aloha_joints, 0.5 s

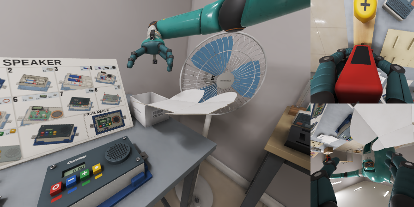R joints 80 69 -66 58 -37 115 -20, 434 -312 246, -51 65 -57, -78 -62 -1, 111, tips 0 -65 146, 12 64 147, -12 64 147. L joints 81 89 -74 90 -78 85 7, 451 450 164, -3 -2 -100, 98 -21 -2, 35, tips 0 25 144, 12 -27 146, -12 -27 147. Torso joints 481. Base. Head -46 22. Camera 173 -67 254, 64 -67 -37, -72 -69 0
[1.410, 1.547, -1.292, 1.571, -1.360, 1.481, 0.125, 0.28, 0.000, 0.025, 0.144, 0.012, -0.027, 0.146, -0.012, -0.027, 0.147, 1.391, 1.199, -1.152, 1.020, -0.642, 2.006, -0.342, 0.88, 0.000, -0.065, 0.146, 0.012, 0.064, 0.147, -0.012, 0.064, 0.147, 0.481, 0.000, 0.000, 0.000, -0.804, 0.383]

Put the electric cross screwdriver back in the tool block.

[1.383, 1.538, -1.299, 1.573, -1.371, 1.448, 0.126, 0.16, 0.000, -0.011, 0.126, 0.012, 0.005, 0.134, -0.012, 0.005, 0.135, 1.390, 1.198, -1.153, 1.019, -0.642, 2.006, -0.343, 0.88, 0.000, -0.065, 0.146, 0.012, 0.064, 0.147, -0.012, 0.064, 0.147, 0.481, 0.000, 0.000, 0.000, -0.803, 0.383]
